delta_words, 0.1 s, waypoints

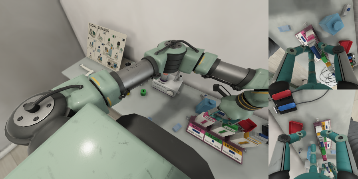R 585 403 68, 0 100 1, -98 0 -21, 47, tips 0 -31 147, 27 16 147, -28 16 147. L 377 434 170, 8 99 11, 56 -14 82, 17, tips 0 23 147, 8 -11 142, -7 -11 143. Base. Camera 602, 0 81 59, 100 0 0

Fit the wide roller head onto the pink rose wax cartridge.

R left 1 away 1 tipaway 0t500500500i500500500m500500500 L left 2 away 1 tipaway 0 close 15t500480491i496513495m504515494 B500501500
